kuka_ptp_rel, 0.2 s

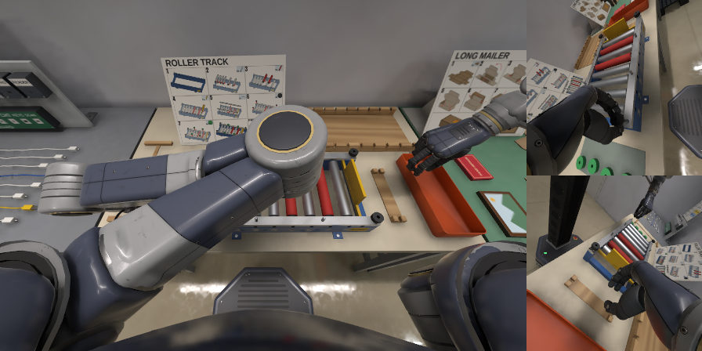R joints 76 91 -83 66 124 -107 -103, 395 -434 152, 0 0 -100, -18 98 0, 26, tips 15 26 125, 24 67 125, 6 68 125, -10 41 66, -21 40 59. L joints -50 99 93 141 -73 -112 -145, 282 161 118, 0 0 -100, -55 84 0, 21, tips 15 -28 124, 24 -63 125, 6 -63 125, -10 -43 56, -22 -41 51. Torso joints 506. Base. Head 0 56. Camera 103 -3 555, 56 0 -83, 0 -100 0

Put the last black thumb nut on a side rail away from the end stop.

R: PTP_REL {A1 0.05, A2 0.01, A3 0.01, A4 0.02, A5 0.02, A6 -0.02, A7 -0.02}
L: PTP_REL {A1 0.16, A2 1.05, A3 3.73, A4 0.77, A5 2.05, A6 2.96, A7 -1.19}
L: GRIP(5.3)
L: SET_index({index_x 0.0, index_y 1.0, index_z 0.0})
L: SET_middle({middle_x 0.2, middle_y 0.8, middle_z -0.8})
